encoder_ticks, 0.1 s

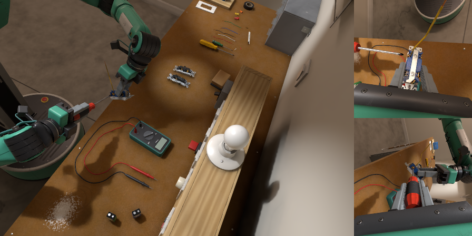R joints 40 26 -24 97 -87 78 -136, 624 -84 195, 7 91 -41, 3 41 91, 25. L joints 70 21 -58 72 -89 100 -140, 663 74 150, -25 -37 -89, 9 91 -41, 32. Torso joints 703. Camera 994 -384 895, -12 52 -85, 89 43 14
2506,2346,1775,3154,1056,2931,502,25,2848,2290,1384,2869,1034,3189,457,32,703

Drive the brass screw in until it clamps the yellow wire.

2506,2346,1775,3154,1057,2931,498,0,2849,2290,1384,2870,1034,3189,457,0,703
